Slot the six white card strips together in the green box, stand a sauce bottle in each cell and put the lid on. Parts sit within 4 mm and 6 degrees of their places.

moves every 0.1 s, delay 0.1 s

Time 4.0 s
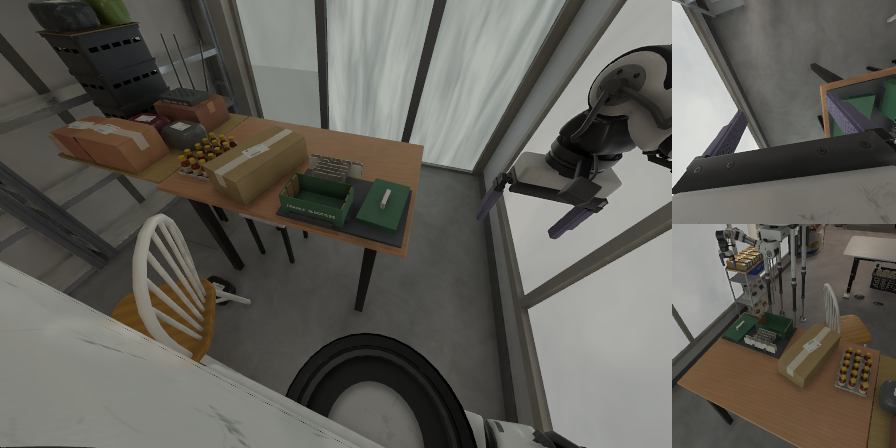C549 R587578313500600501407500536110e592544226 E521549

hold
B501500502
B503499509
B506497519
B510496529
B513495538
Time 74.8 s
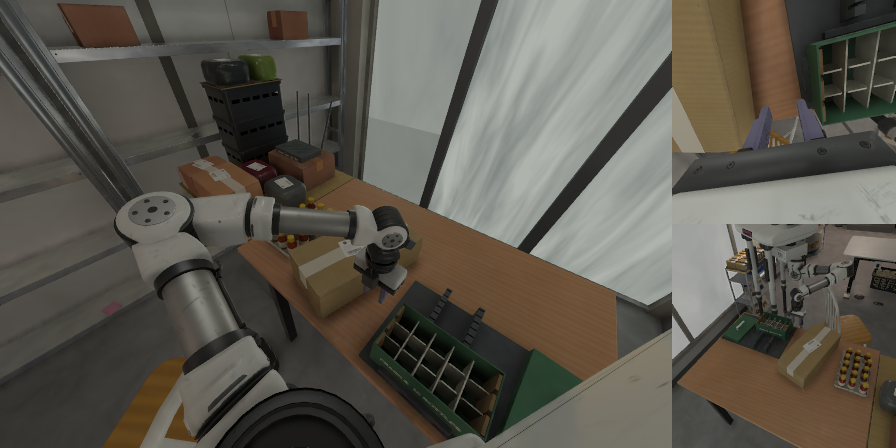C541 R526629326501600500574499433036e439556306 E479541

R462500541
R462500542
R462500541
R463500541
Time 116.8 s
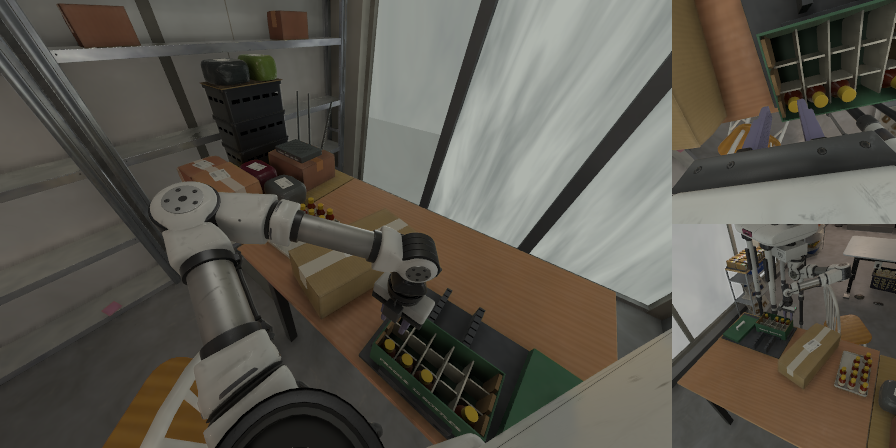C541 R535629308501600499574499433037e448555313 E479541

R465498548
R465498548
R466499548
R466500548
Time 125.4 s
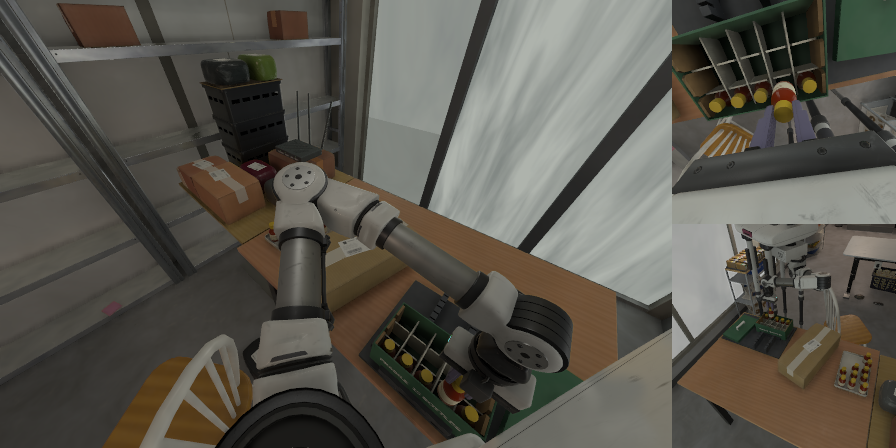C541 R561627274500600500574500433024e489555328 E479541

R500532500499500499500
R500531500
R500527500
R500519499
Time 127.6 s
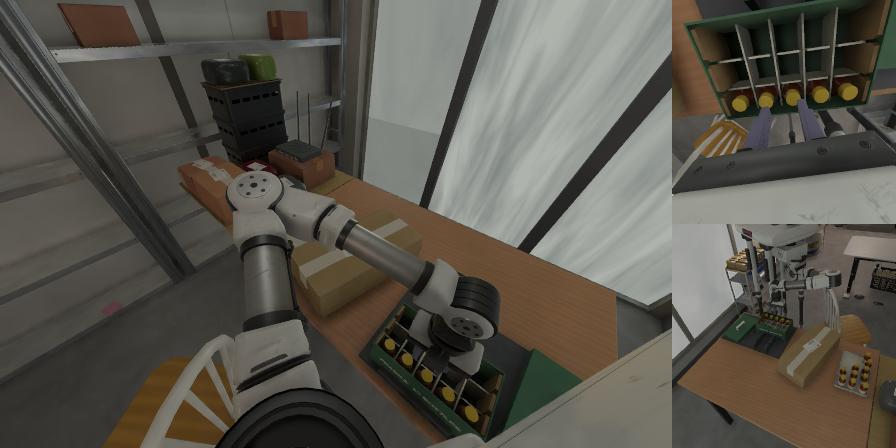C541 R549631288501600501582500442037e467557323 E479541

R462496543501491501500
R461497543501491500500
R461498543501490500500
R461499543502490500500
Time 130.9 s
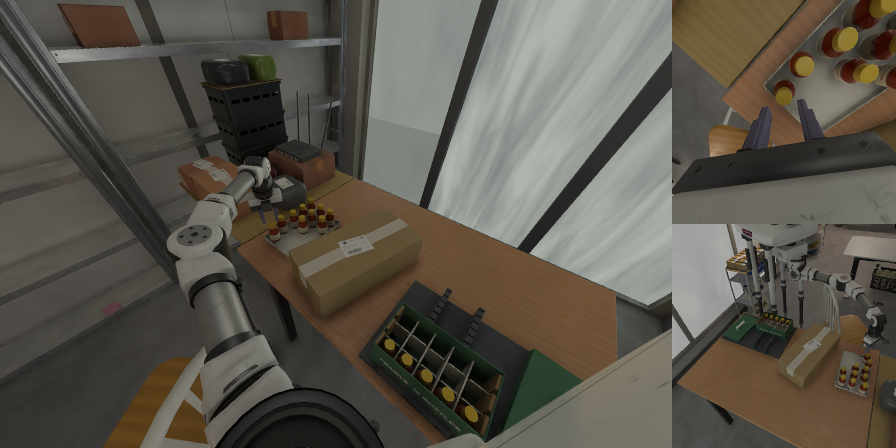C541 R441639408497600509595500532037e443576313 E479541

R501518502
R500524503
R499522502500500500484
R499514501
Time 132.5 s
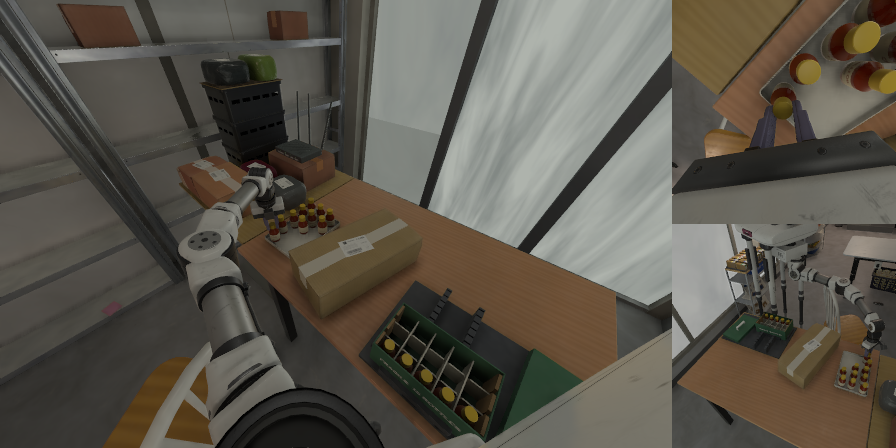C541 R441648409497600509595500532024e444581314 E479541

R506442495500506500500
R513445488500512500500
R523453480500515500500
R532462472500515500500
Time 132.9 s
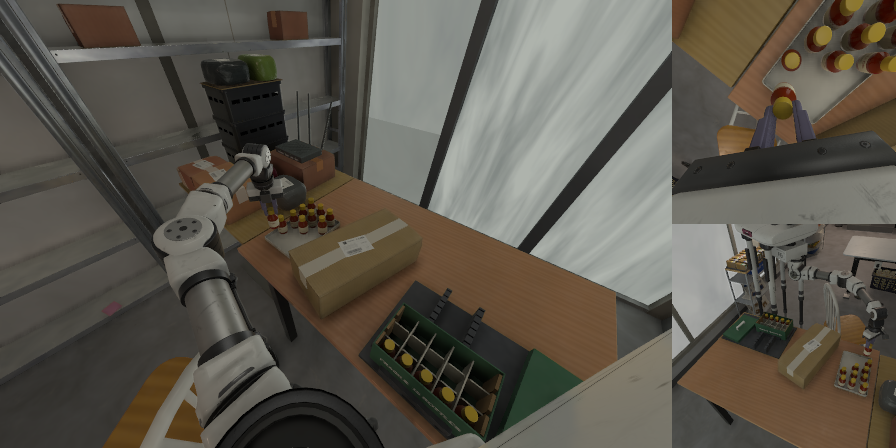C541 R444626406498599510598500521024e441571311 E479541

R539471466499515499500
R542478463499516499500
R544484462499516500500
R545488461500516500500
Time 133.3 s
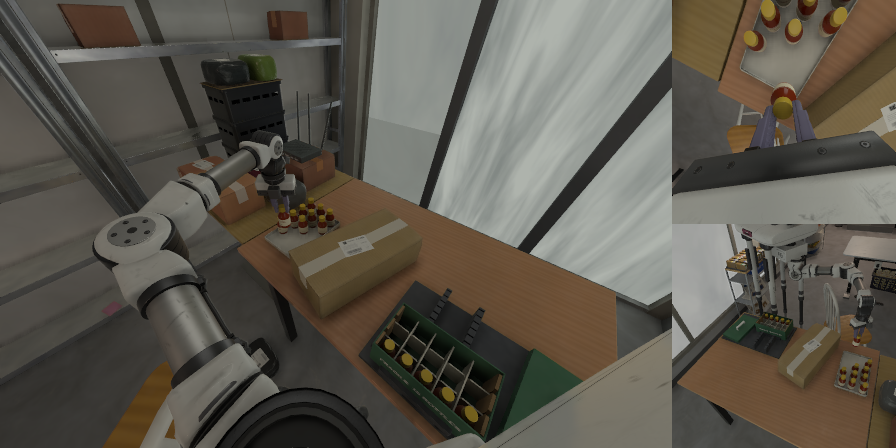C541 R460615392500599510600500499024e433562302 E479541

R546492461500516499500
R546495460499516499500e492498489
R546497460499515499500
R546498461499515500500
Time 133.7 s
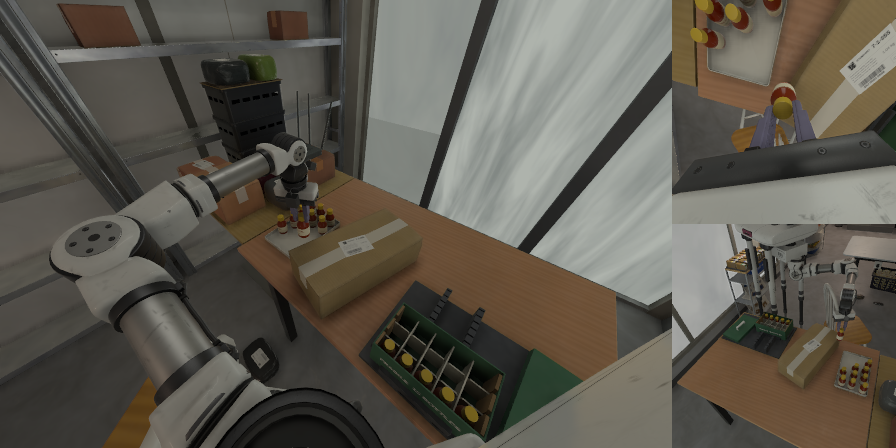C541 R479611376502600510597500476024e428558296 E479541

R546498461500516500500
R547500460500516499500
R546500460499516499500
R546500460499515499500
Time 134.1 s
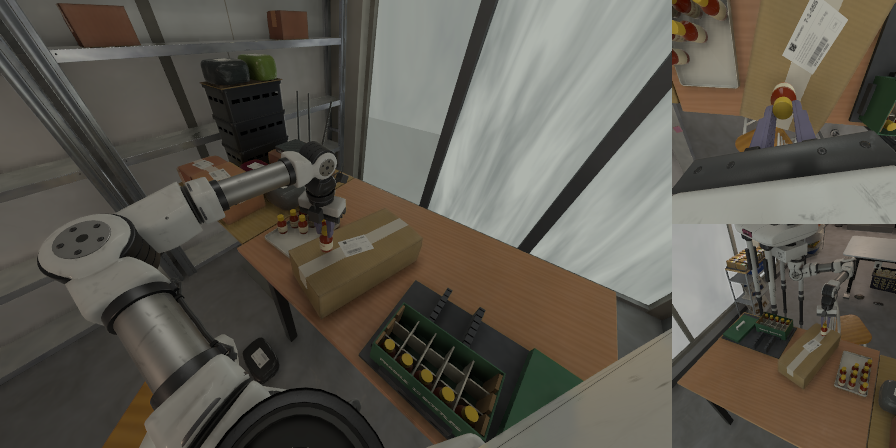C541 R498611360504599509590500455024e428556294 E479541

R546500461499515500500
R547500461500516499500
R546500461500516499500
R545500460500516500500
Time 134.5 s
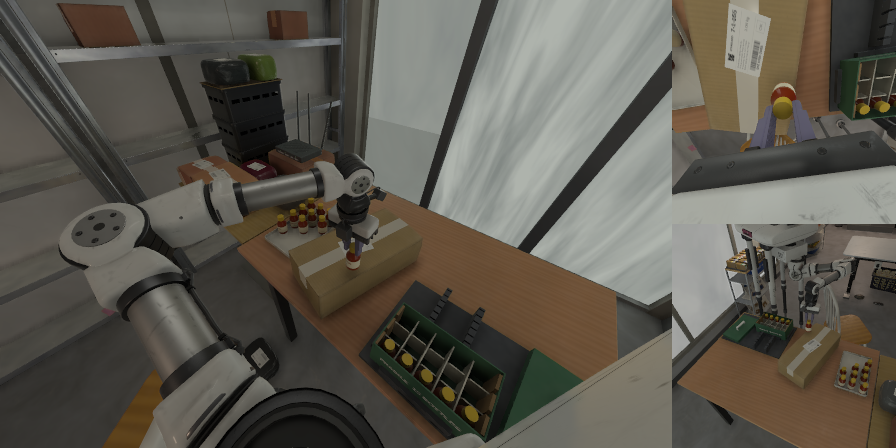C541 R517611344506599508577500436024e432555298 E479541

R545500460499515500500e522499522
R546500460499515500500
R545500461499516499500
R545500461500516499500
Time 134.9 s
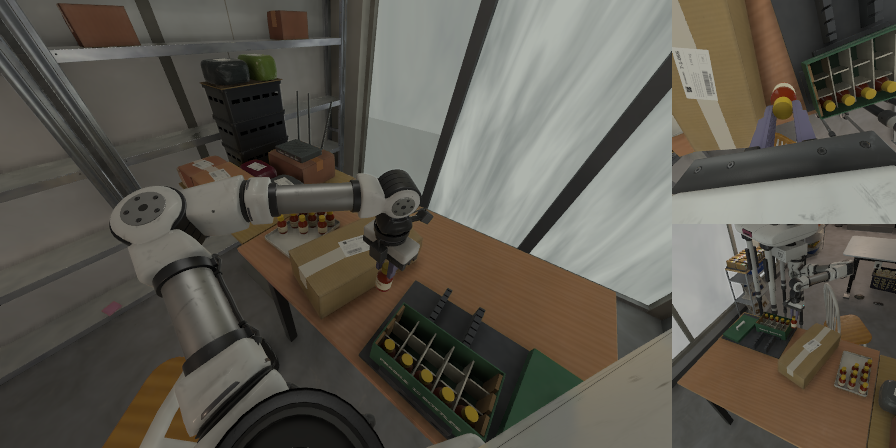C541 R536611327507600506561500421024e441554307 E479541

R545501461500516500500
R546502460500515500500
R545502460499515500500
R545503460499515499500
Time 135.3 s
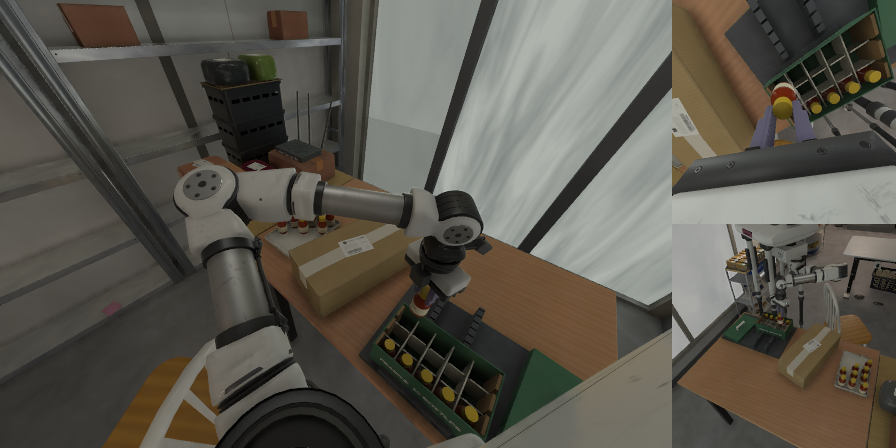C541 R554612311508600504542500409024e457551317 E479541

R545504461500516499500
R545506461500516499500
R544509462500516500500e560504513
R541512464500515500500
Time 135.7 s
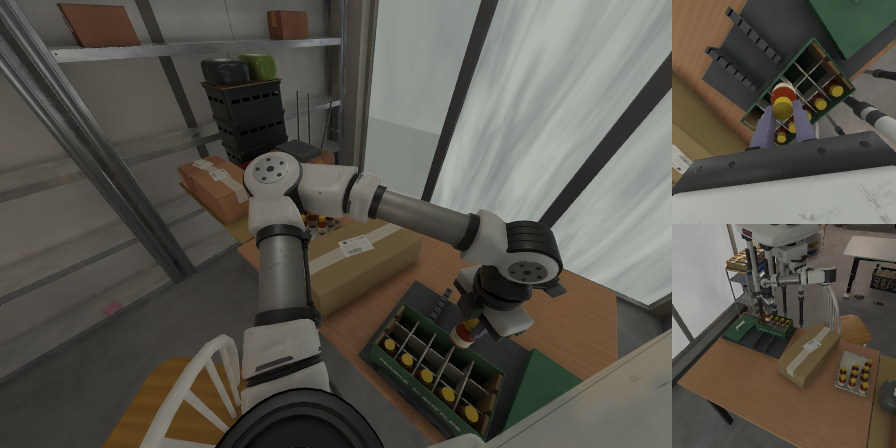C541 R573614294509600501521499402024e480549324 E479541

R531516473500512500500
R519516483499508499500
R508511493499504499500
hold
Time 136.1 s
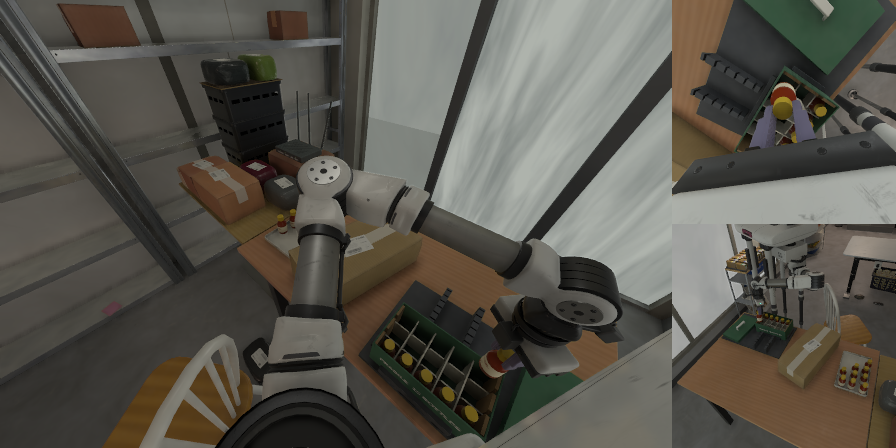C541 R584620284509600500505499400024e499552327 E479541

R500500500
hold
hold
R500503500
R500506500
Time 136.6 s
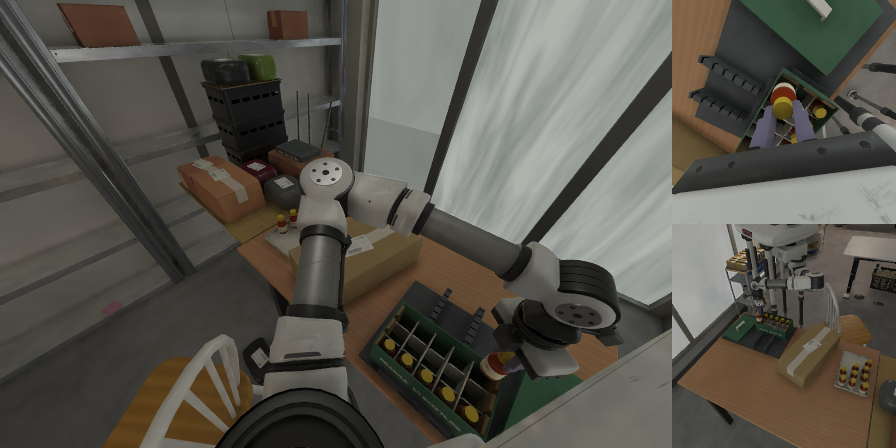C541 R585620284510600499505499400024e500552327 E479541

R500510499
R499514500
R499521500
R500526500
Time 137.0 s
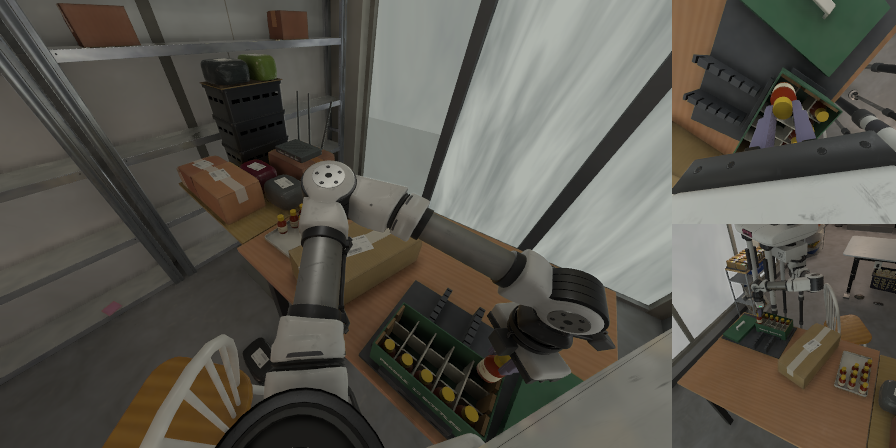C541 R584625284510600500505499400024e501554328 E479541

R500530500
R500532500
R500531499
R500528500
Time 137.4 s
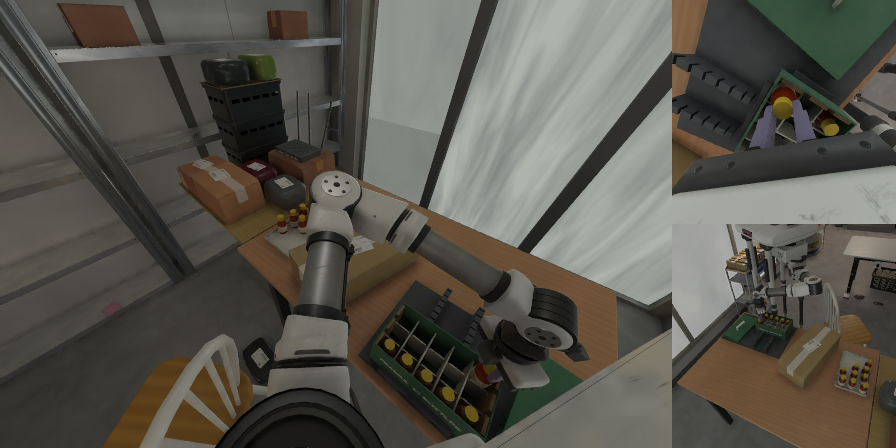C541 R584638284509600500505499400024e503560329 E479541

R500519500
R500510500
hold
hold
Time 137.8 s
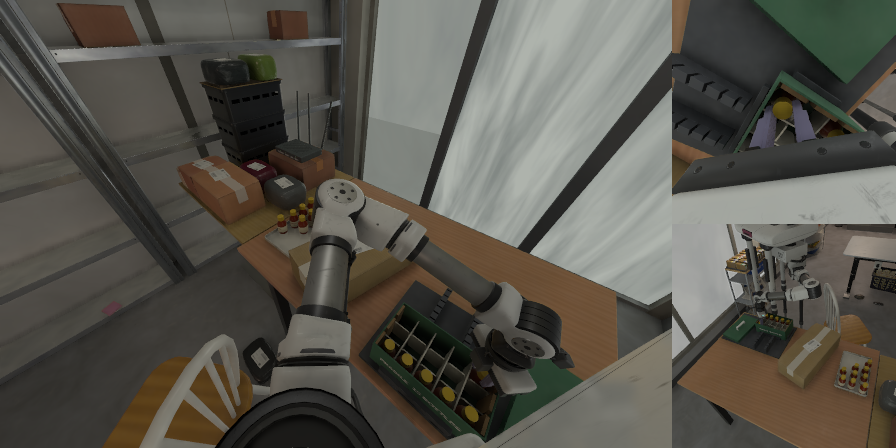C541 R584645284510600500505499400024e504564330 E479541

R500501500500500500510
R500501500500500500505
hold
hold
R500500500
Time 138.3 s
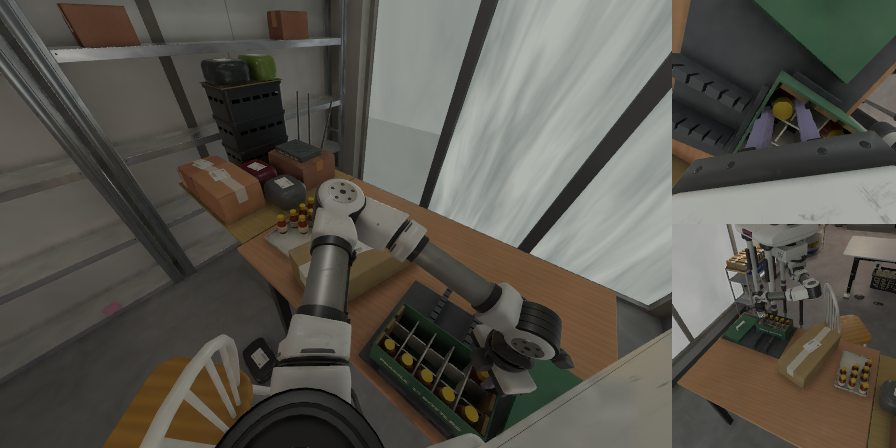C541 R584646284510600500505499400029e504564330 E479541

R498499500
R496497500
R495486500
R494474503500499500507
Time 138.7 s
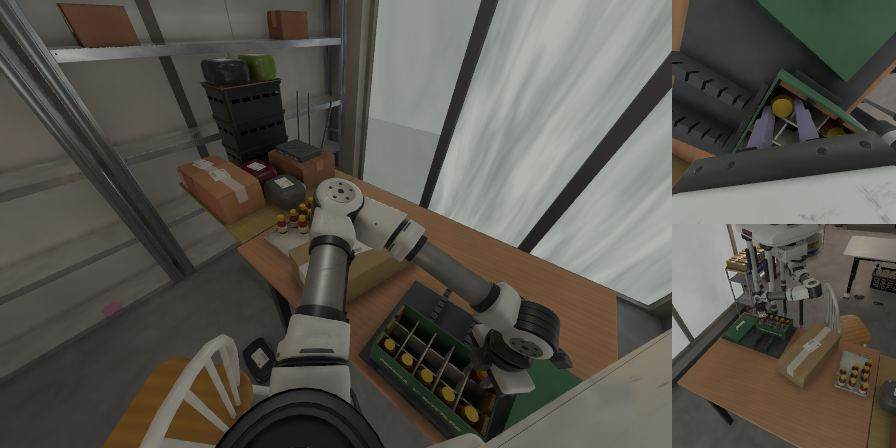C541 R583645284510600500505499400029e504564330 E479541

R488469515500494500500
R479471529500489500500
R472478539500486500500
R469486544500485500500
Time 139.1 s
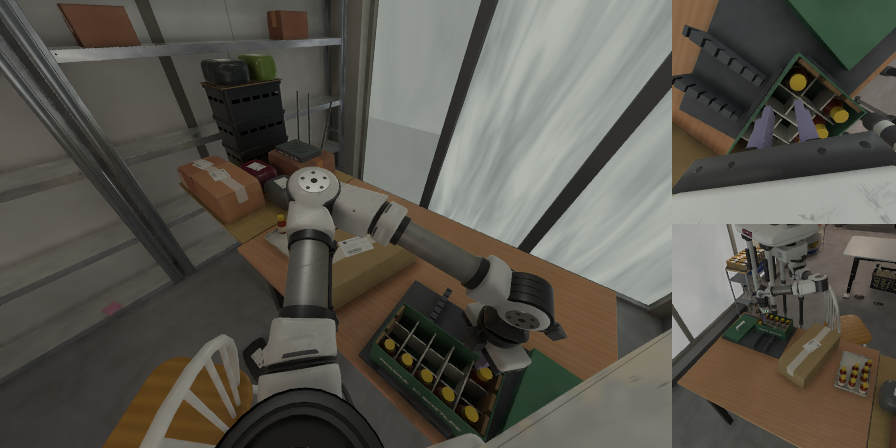C541 R577632292510599501516499401035e493557328 E479541

R468492546500485500500
R468495547501485500500
R468496547501485500500
R468497548501484500500
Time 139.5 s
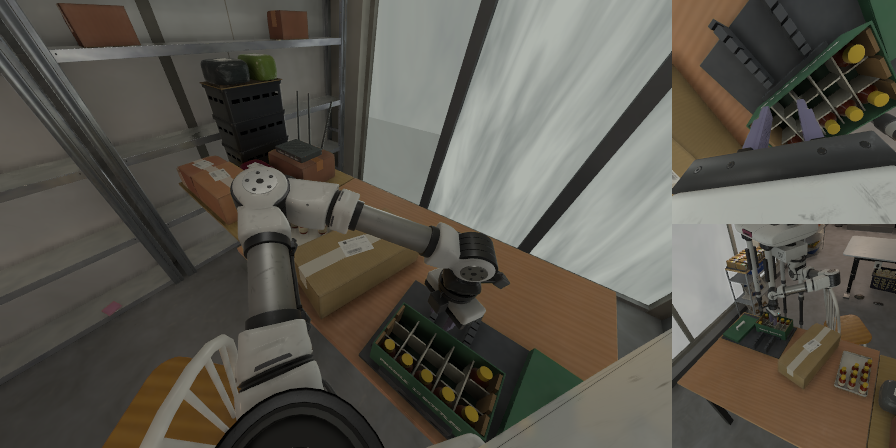C541 R564629311510599503536500407036e473555324 E479541

R468498548500484500500
R467499547500485500500
R467500547500485500500
R468500547501485501500
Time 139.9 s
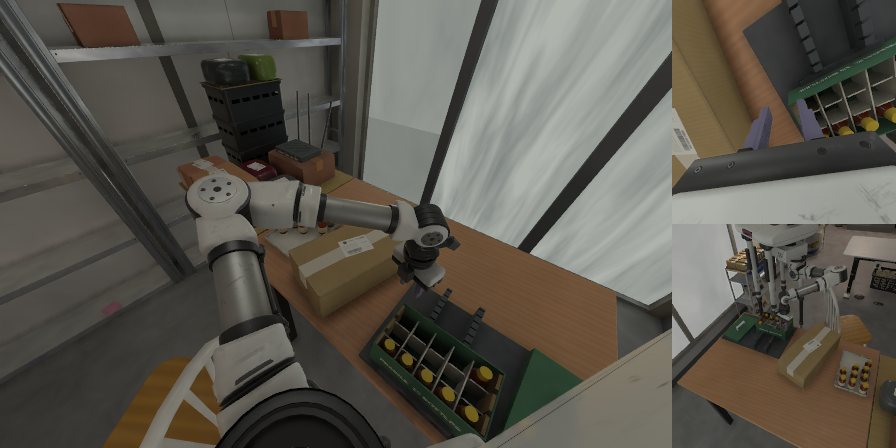C541 R550628330509599505556499417036e458555319 E479541

R468500547501485501500
R468500547501485500500e484506492
R467500547501485500500
R467500547501485500500
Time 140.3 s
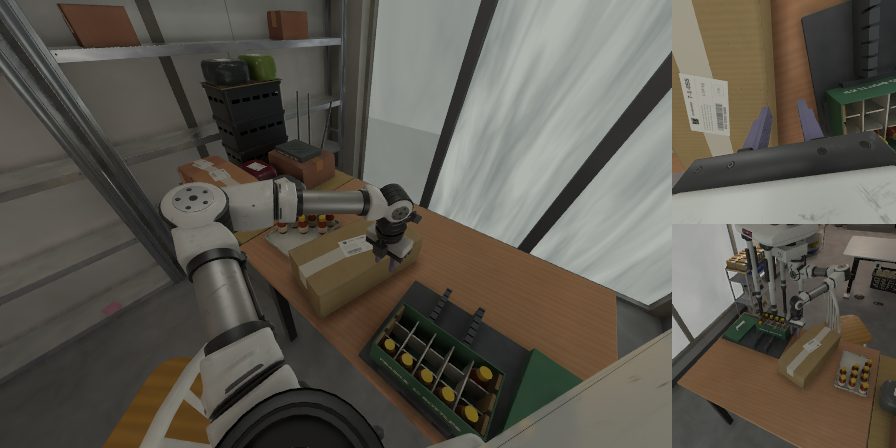C541 R537628350508599508573500431036e450557314 E479541

R468500547500485500500
R467500547500485500500
R467500547501485500500
R468500547501485500500
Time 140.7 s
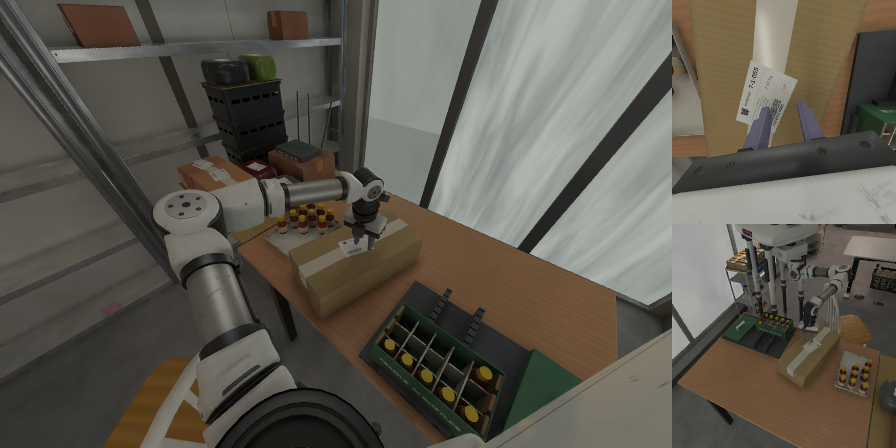C541 R523629370506599509586500448036e446559313 E479541

R468500547501485500500
R468500547501485500500
R467500547501485500500
R467501547501485500500
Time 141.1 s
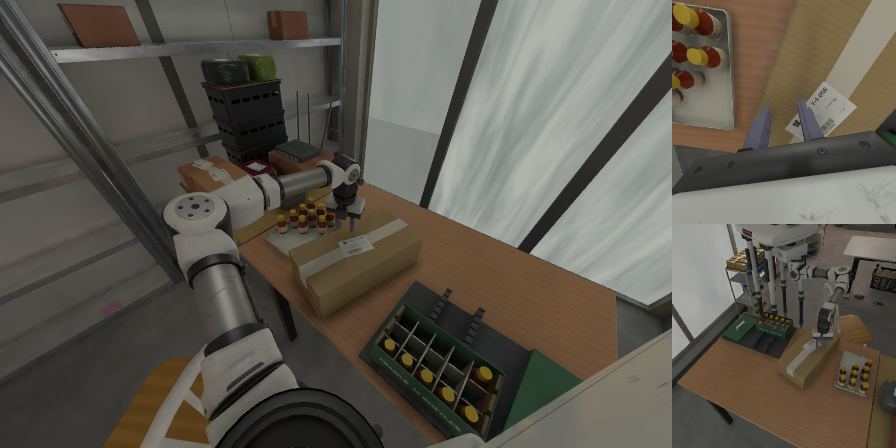C541 R509628389504599511595500468036e448561315 E479541

R468503547501485500500
R468506547501485500500
R469512545501485500500
R472517542501486501500
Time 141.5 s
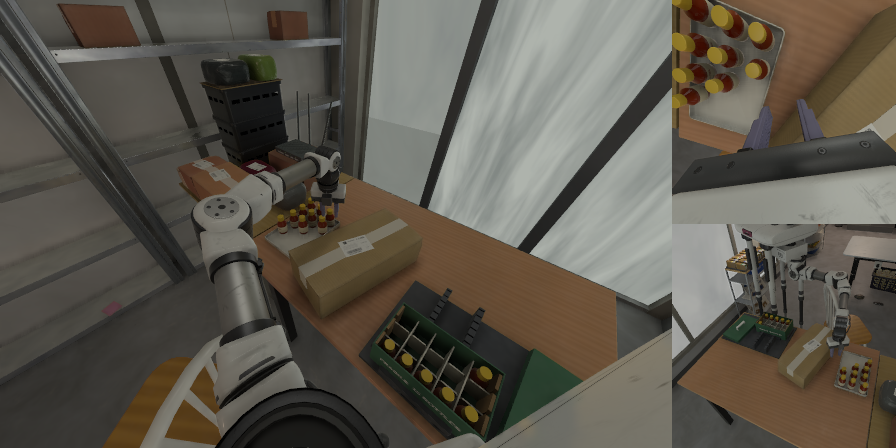C541 R496630408502599512599499489036e454565319 E479541

R481521529501488501500
R490520516501492501500
R496513506501496500500
R499505502
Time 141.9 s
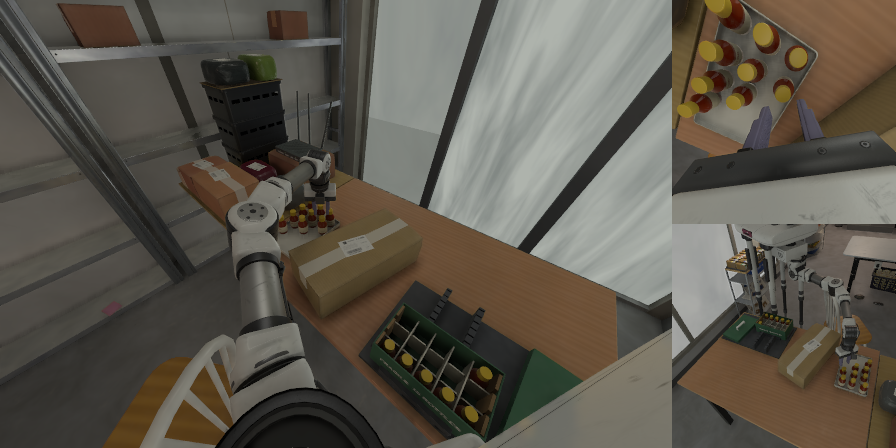C541 R488638419499599512600500504036e464572325 E479541

hold
hold
hold
R501510501
R501520502
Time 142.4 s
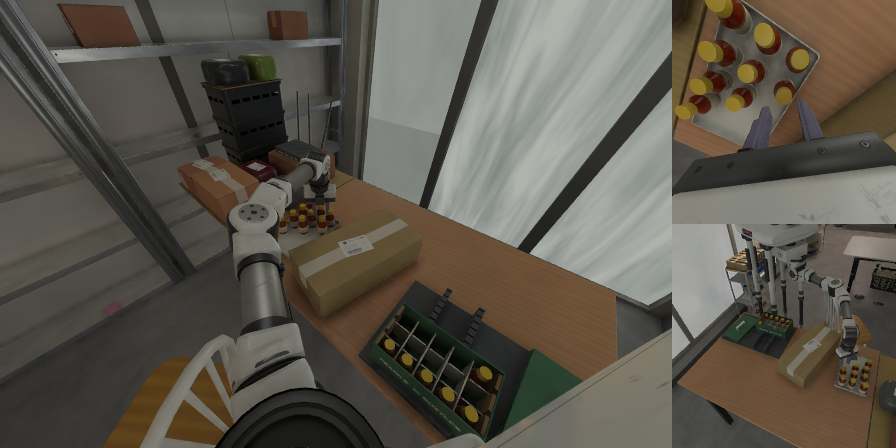C541 R488639419500599513600500505036e464573325 E479541

R501525503
R501522503500500500485
R501514502
hold
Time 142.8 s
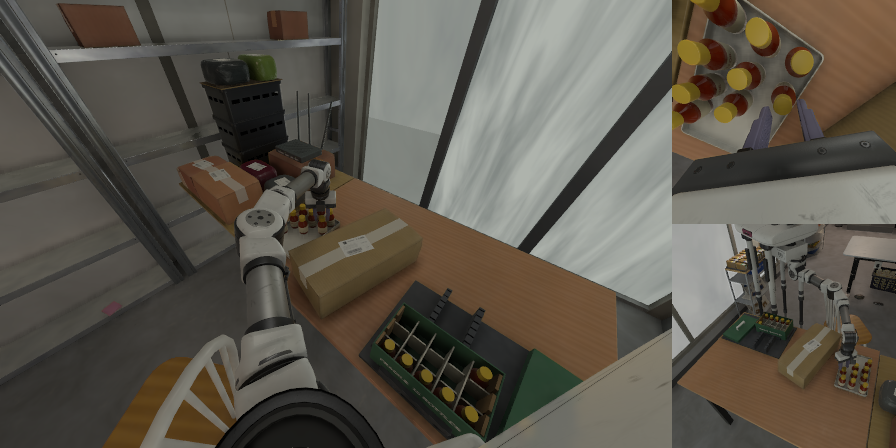C541 R489647420500599513600500505036e466578326 E479541

R499501500
hold
hold
R500500500500500500496
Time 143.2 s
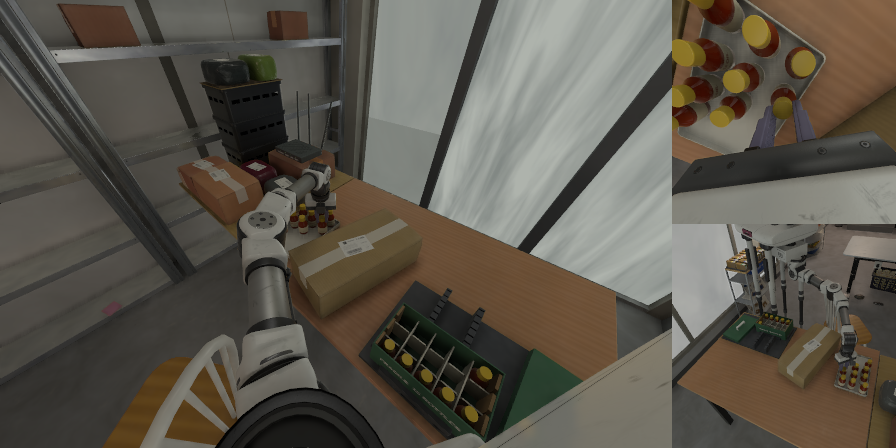C541 R489649420500599513600500505024e466579326 E479541

R500497500
R500478500
R500457500
R501443497
R504441493
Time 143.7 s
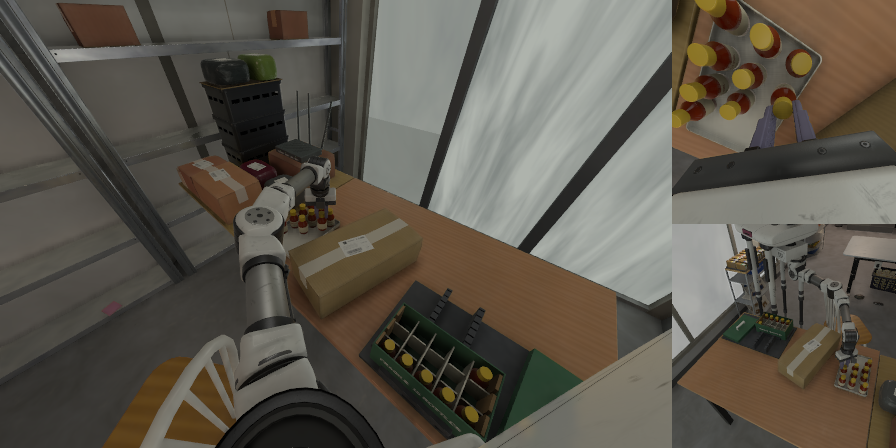C541 R489640420500599513600500505024e466574325 E479541

R509444484
R515450475
R521463463
R526476455
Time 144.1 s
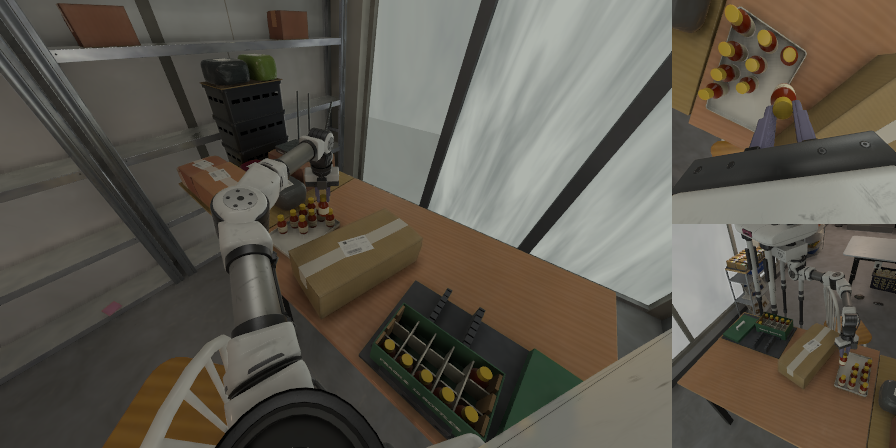C541 R492618414500599513600500505024e461561322 E479541

R530489450499500500500
R531496448
R531500447
R531500447
